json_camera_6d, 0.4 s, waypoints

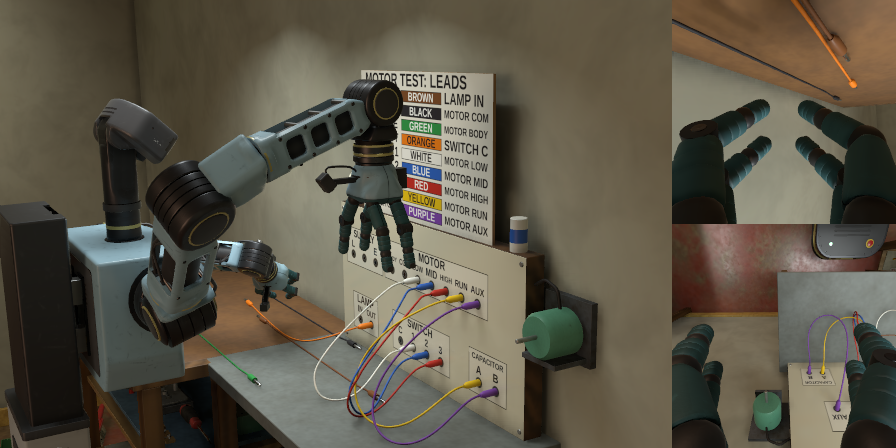R 58 42 1301, 3 98 20, -47 -17 87, 112, tips 19 -66 131, 19 66 131, -19 66 131, -19 -66 131. L -135 157 2155, 21 36 91, -97 -1 23, 22, tips 18 19 131, 19 -19 131, -19 -19 131, -19 19 131. Base. Camera 691, -3 -98 -20
{"right": {"position": [0.058, 0.042, 1.301], "rotation": [-0.884, 0.119, -0.452, -0.467, -0.168, 0.868], "gripper": 0.112, "thumb": [0.019, -0.066, 0.131], "index": [0.019, 0.066, 0.131], "middle": [-0.019, 0.066, 0.131], "ring": [-0.019, -0.066, 0.131]}, "left": {"position": [-0.135, 0.157, 2.155], "rotation": [-0.093, 0.935, -0.343, -0.974, -0.014, 0.226], "gripper": 0.022, "thumb": [0.018, 0.019, 0.131], "index": [0.019, -0.019, 0.131], "middle": [-0.019, -0.019, 0.131], "ring": [-0.019, 0.019, 0.131]}, "base": [0.000, 0.000, 0.000]}

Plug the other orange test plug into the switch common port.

{"right": {"position": [0.058, 0.042, 1.301], "rotation": [-0.884, 0.119, -0.452, -0.467, -0.168, 0.868], "gripper": 0.112, "thumb": [0.019, -0.066, 0.131], "index": [0.019, 0.066, 0.131], "middle": [-0.019, 0.066, 0.131], "ring": [-0.019, -0.066, 0.131]}, "left": {"position": [-0.214, 0.139, 2.299], "rotation": [0.216, 0.878, -0.428, -0.951, 0.090, -0.295], "gripper": 0.022, "thumb": [0.018, 0.019, 0.131], "index": [0.019, -0.020, 0.131], "middle": [-0.019, -0.019, 0.131], "ring": [-0.019, 0.019, 0.131]}, "base": [0.000, 0.000, 0.000]}
